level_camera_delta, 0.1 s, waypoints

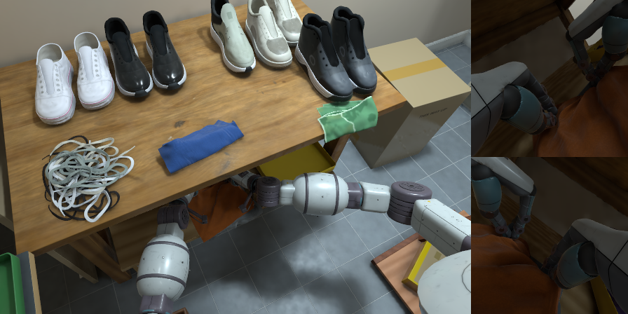R -18 1112 649, -28 90 34, -57 -44 69, 0, tips 17 61 149, 31 56 152, 5 66 156. L -142 1109 622, 6 87 49, -10 50 -86, 0, tips 21 -50 153, 30 -65 155, 6 -63 154. Base. Camera 1495, 1 83 56, 100 -1 0

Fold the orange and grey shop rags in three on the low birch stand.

R500500501500500499500t507514494i498489495m502488494 L500506500t501495498i500507498m500501499 B500500500
